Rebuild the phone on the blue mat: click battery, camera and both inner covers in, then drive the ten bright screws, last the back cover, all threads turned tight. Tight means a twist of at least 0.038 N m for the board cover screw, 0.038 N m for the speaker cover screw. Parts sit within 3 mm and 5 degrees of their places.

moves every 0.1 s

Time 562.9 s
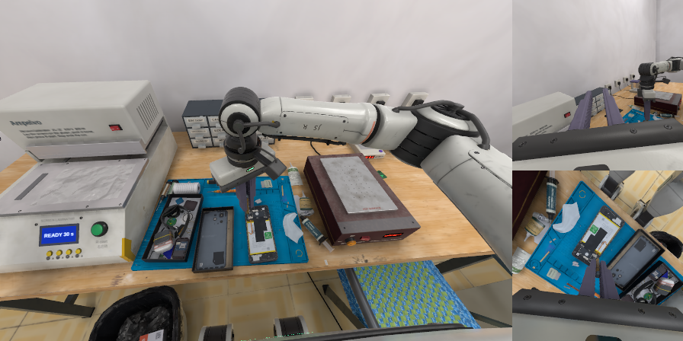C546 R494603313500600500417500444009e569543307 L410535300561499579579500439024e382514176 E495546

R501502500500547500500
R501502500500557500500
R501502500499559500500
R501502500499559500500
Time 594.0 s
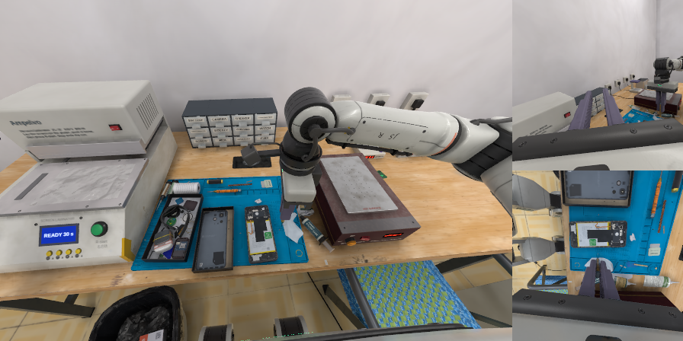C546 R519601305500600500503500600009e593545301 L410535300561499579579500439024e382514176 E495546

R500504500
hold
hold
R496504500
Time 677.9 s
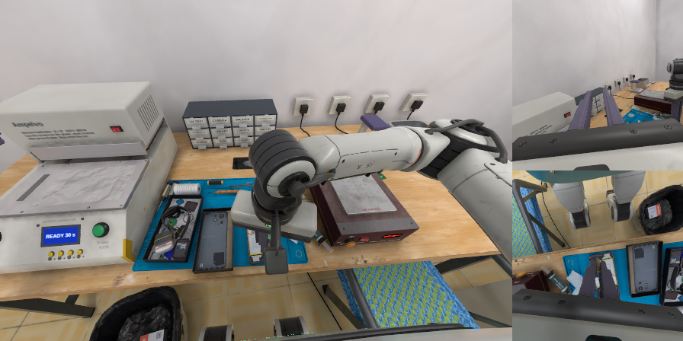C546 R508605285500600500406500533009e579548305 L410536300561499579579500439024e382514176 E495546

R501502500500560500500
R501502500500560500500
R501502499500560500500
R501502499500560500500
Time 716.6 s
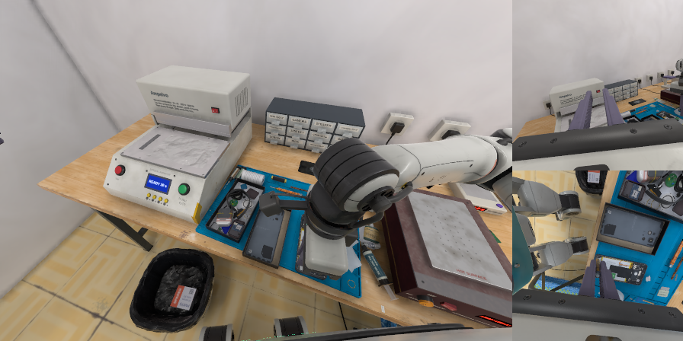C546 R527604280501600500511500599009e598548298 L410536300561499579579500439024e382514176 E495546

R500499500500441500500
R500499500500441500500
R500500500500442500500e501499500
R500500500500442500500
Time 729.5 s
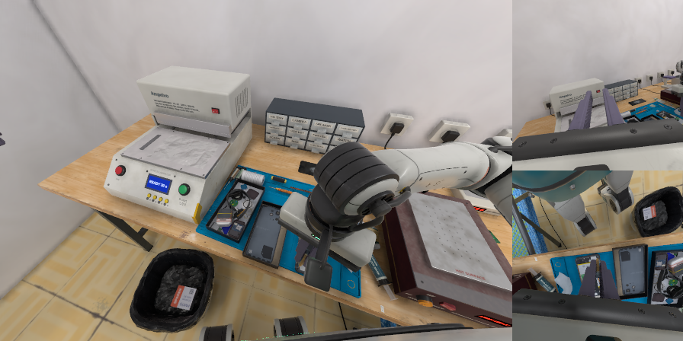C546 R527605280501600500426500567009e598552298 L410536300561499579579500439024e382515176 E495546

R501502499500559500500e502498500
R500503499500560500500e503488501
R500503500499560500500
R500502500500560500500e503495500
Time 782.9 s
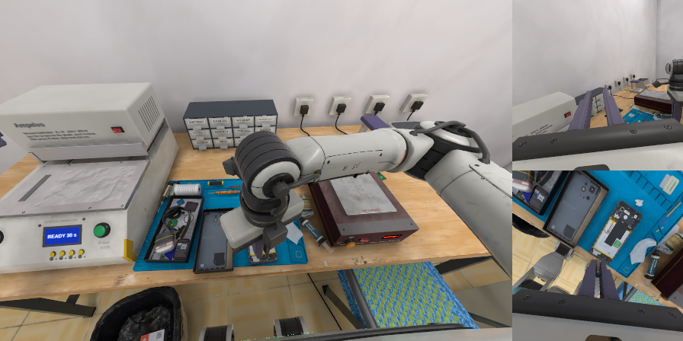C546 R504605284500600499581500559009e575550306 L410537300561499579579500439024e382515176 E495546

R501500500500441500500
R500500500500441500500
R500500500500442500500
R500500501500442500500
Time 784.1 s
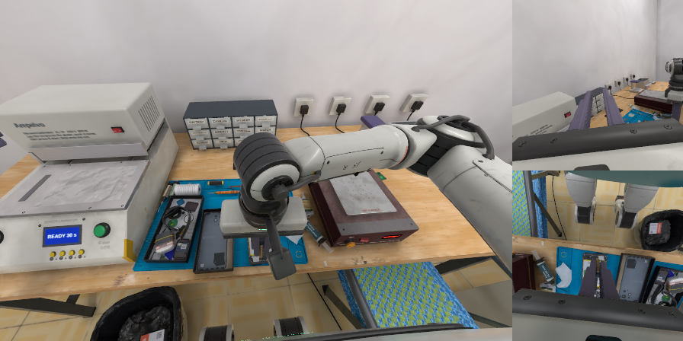C546 R504605285500600501401500483009e575547306 L410537300561499579579500439024e382515176 E495546

R500500500500442500500
R500500500500442500500
R499500500500442500500
R500500500500446500500
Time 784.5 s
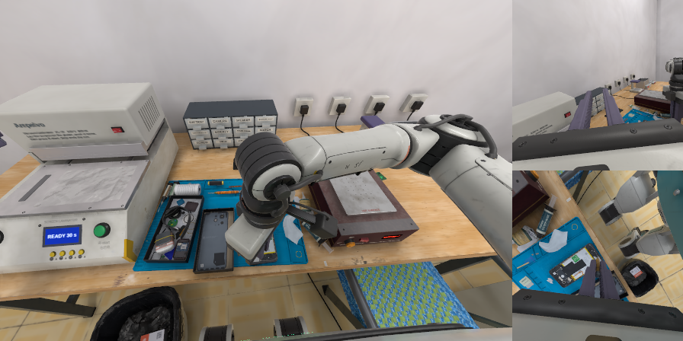C546 R503605285499600501450500414009e575547306 L410537300561499579579500439024e382515176 E495546

R501501500500466500500
R501503499500492500500
R500503499500523500500
R500502500500547499500
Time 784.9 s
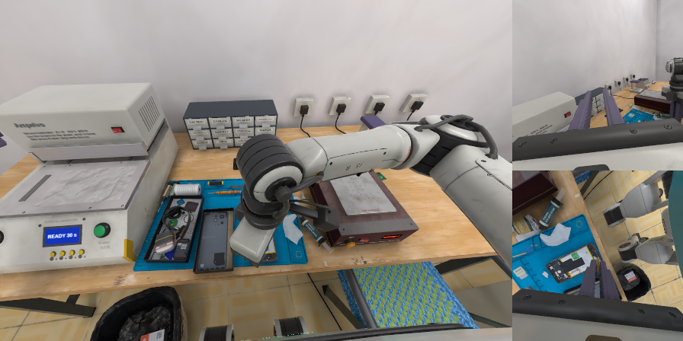C546 R504605285499600501454500411009e576547306 L410537300561499579579500439024e382515176 E495546

R501502500500557500500
R501502500500559500500
R501502500500560500500
R501502500499560500500
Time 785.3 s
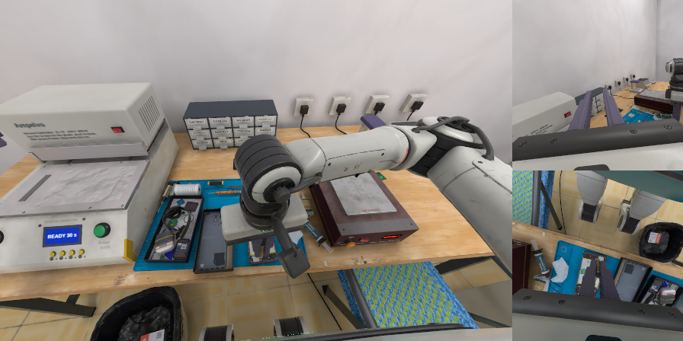C546 R504605285500600501401500489009e575548306 L410537300561499579579500439024e382515176 E495546

R501502500499559500500
R501502500499559500500
R501502500500560499500
R501502500500560499500
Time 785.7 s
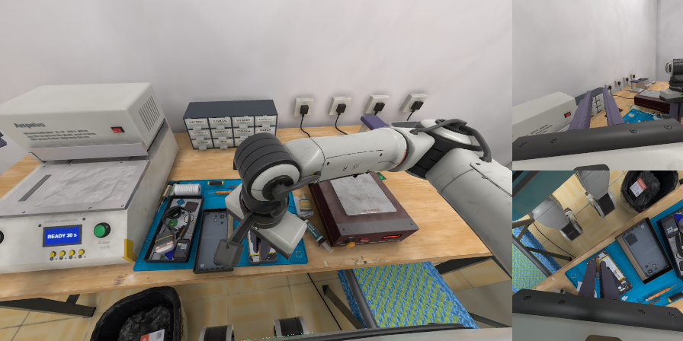C546 R504605285501600500421500562009e575549306 L410537300561499579579500439024e382515176 E495546

R501502500500560500500
R501502499500560500500
R501502499500560500500
R501502499499559500500
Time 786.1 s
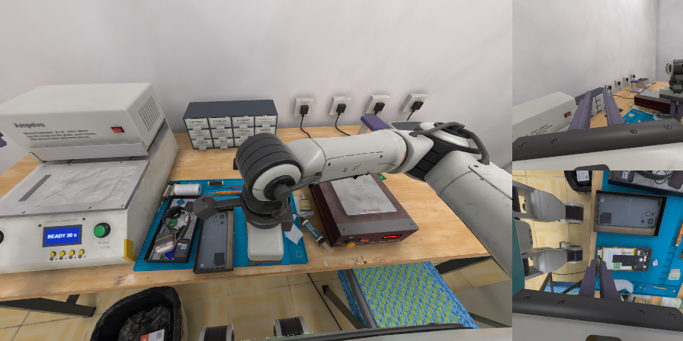C546 R504605285500600500510500599009e575550306 L410537300561499579579500439024e382515176 E495546

R501502500499559500500
R500502499499560499500e501495501
R500502499500560499500e502485502
R500502500500560500500
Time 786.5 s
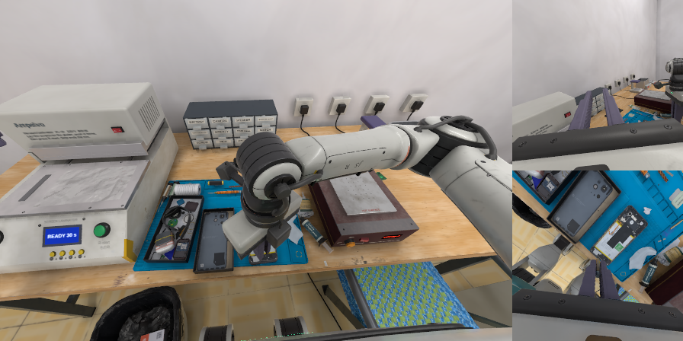C546 R504605284500600500584500555009e576548306 L410537300561499579579500439024e382515176 E495546

R500502500500560500500
R500502500499559500500
R499502500500559500500
R500502500500556500500
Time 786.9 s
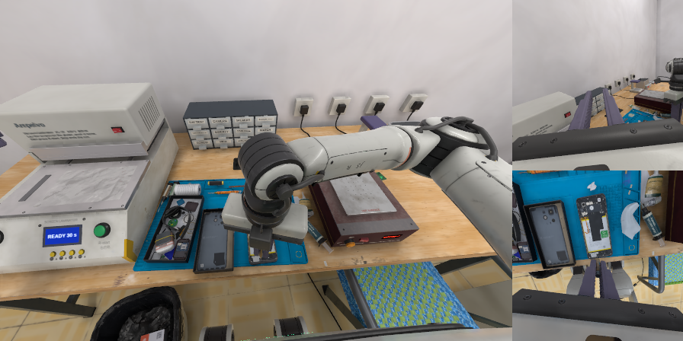C546 R504605284499600500595501470009e576548306 L410537300561499579579500439024e382515176 E495546

R500502500500535500500
R500502500499513500500
hold
R500502499500501499500
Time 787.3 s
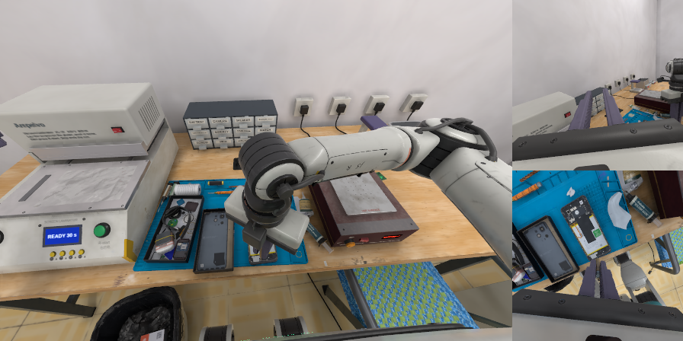C546 R504605284499600500587501451009e576548306 L410537300561499579579500439024e382515176 E495546

hold
hold
R500500500
R499499500499497500500
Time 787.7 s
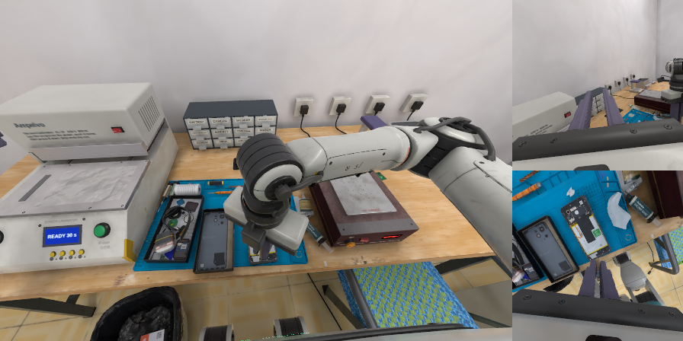C546 R504605284499600500588500452009e576548306 L410537300561499579579500439024e382515176 E495546

R499499500500476500500
R500499500500453500500
R501499500500444500500
R500500501500442500500
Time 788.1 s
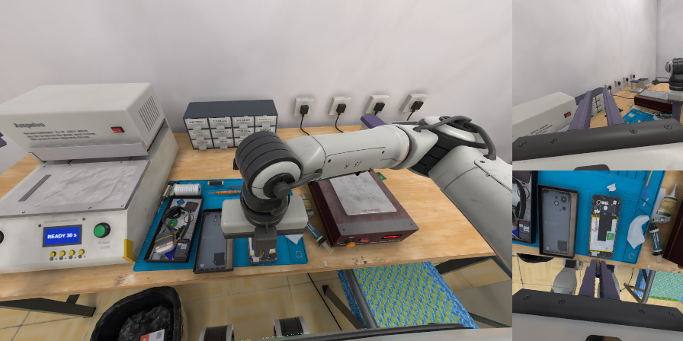C546 R504605284500600499600500507009e575548306 L410537300561499579579500439024e382515176 E495546

R500500501500441500500
R500500500500442500500
R501500500500442501500
R500500500500441501500
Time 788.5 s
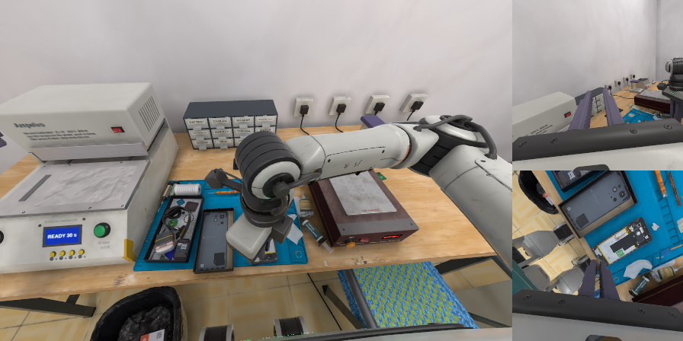C546 R504605284500600499557500582009e575547306 L410537300561499579579500439024e382515176 E495546

R500500501500441500500
R500500501500442499500
R500500500500442500500
R500500500500442500500
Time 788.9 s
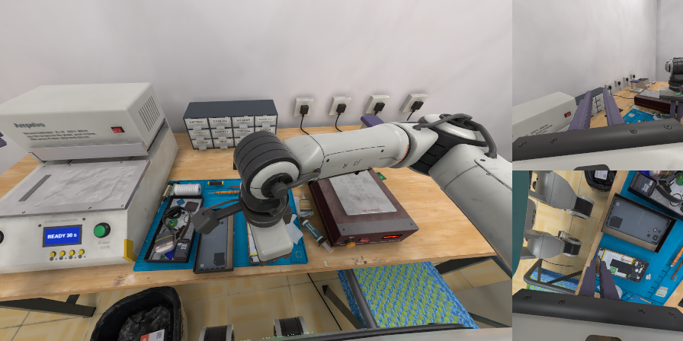C546 R504605285501600500461500592009e575547306 L410537300561499579579500439024e382515176 E495546

R500500500500442500500
R500500500500441500500
R500500500500441500500
R500500500500442500500
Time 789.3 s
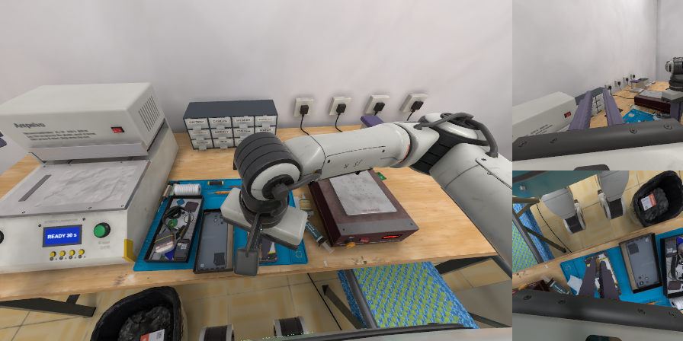C546 R504605285500600501404500528009e575546306 L410537300561499579579500439024e382515176 E495546

R499500500500442500500
R499500500500442500500
R500500500500441499500
R500500500500441500500
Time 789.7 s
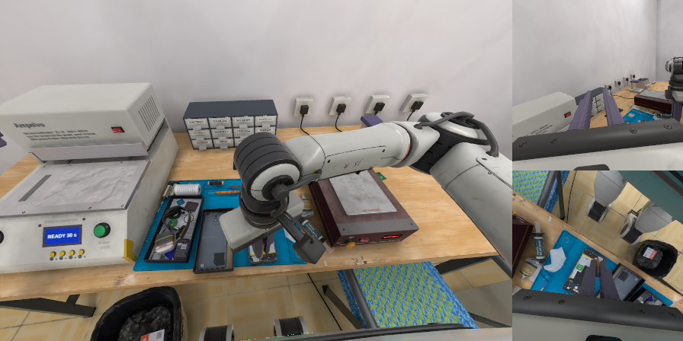C546 R504605285500600501418501442009e575546306 L410537300561499579579500439024e382515176 E495546

R500500500500442500500
R500500500500446500500
R500502499501466500500
R500503499501492500500
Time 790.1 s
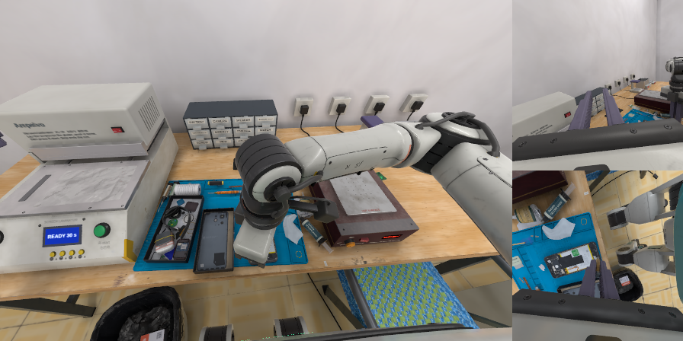C546 R504605285500600501467501406009e575546306 L410537300561499579579500439024e382515176 E495546

R501502500500523500500
R501502500499547500500e501499500
R501502500499558500500
R501502500500560500500
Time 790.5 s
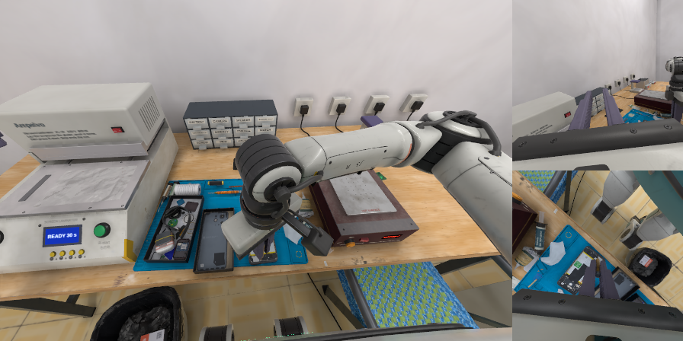C546 R504605285500600501415500447009e575545306 L410537300561499579579500439024e382515176 E495546

R501502500500559500500
R501502500499559500500
R501502500499560500500
R501502500500560500500
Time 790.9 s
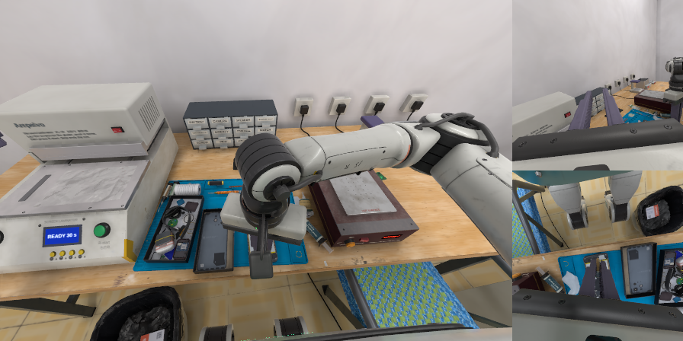C546 R504605285500600501406500533009e575546306 L410537300561499579579500439024e382515176 E495546

R501502500500560499500
R501502500499560499500
R501502500500560500500
R501502499500560500500
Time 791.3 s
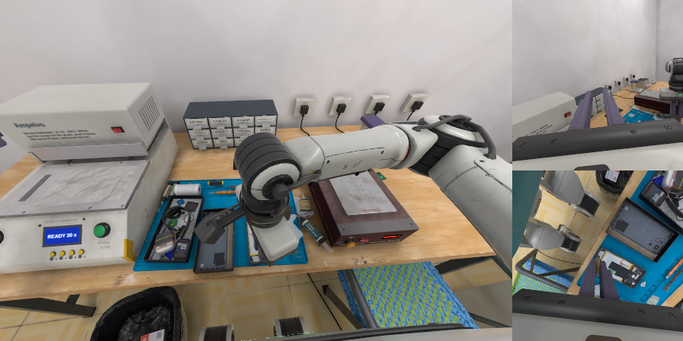C546 R504605285500600500466500594009e575547306 L410537300561499579579500439024e382515176 E495546

R501502499500560500500
R501502499500560500500
R501502499499559500500
R500502499499559500500
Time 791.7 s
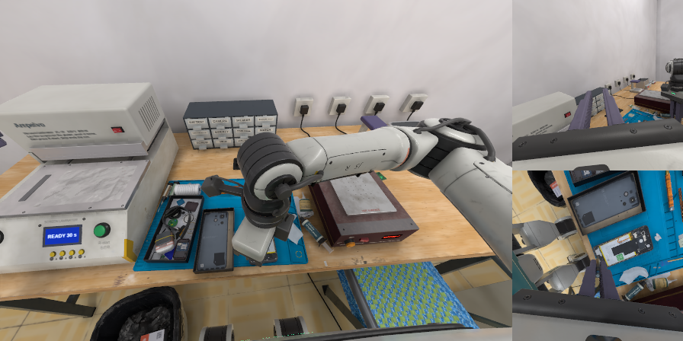C546 R504605285500600500542500591009e576548306 L410537300561499579579500439024e382515176 E495546

R500502499499560499500
R500502499499560499500
R500502499499560500500e502499500
R500502499500560500500
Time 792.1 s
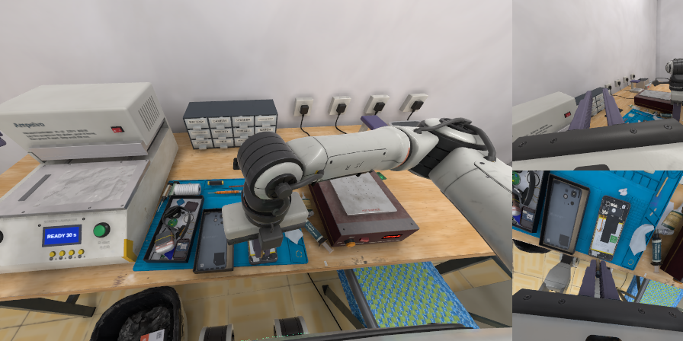C546 R504605284499600499597501524009e576548306 L410537300561499579579500439024e382515176 E495546

R500502499500560500500
R500502499499555500500
R500502500499535500500
hold
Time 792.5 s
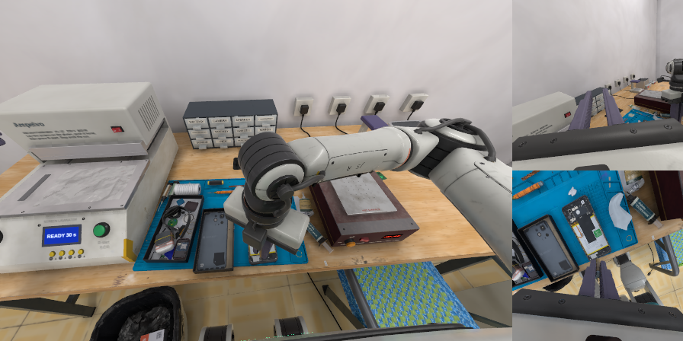C546 R504605284499600500588501453009e576548306 L410536300561499579579500439024e382515176 E495546

hold
hold
R500500500
R499499500500497500500
R499499500500477500500
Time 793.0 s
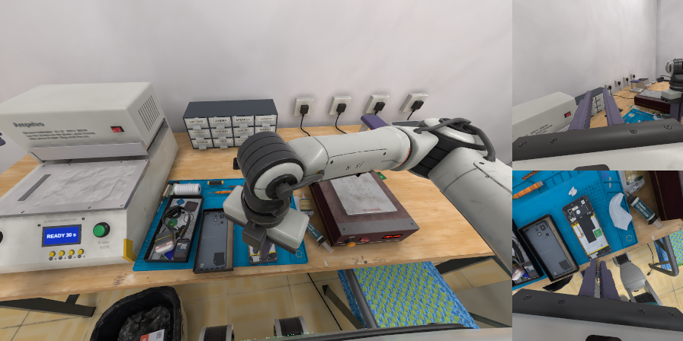C546 R504605284499600500589501454009e576548306 L410536300561499579579500439024e382515176 E495546

R500499500500454500500
R501499500500444500500
R501500500500442500500
R500500500500442500500
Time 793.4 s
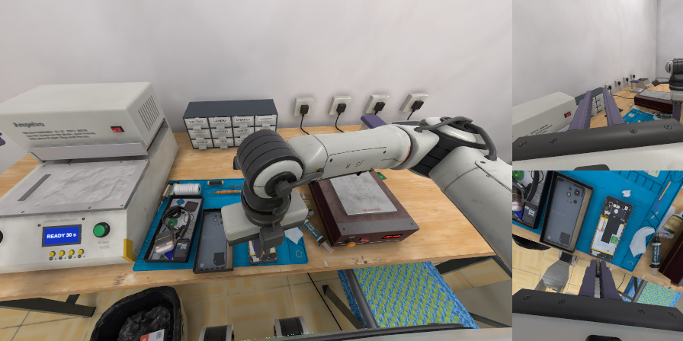C546 R504605284500600499592501540009e576548306 L410536300561499579579500439024e382515176 E495546

R500500500500441500500
R500500501500441500500
R500500501500442500500
R500500500500442500500
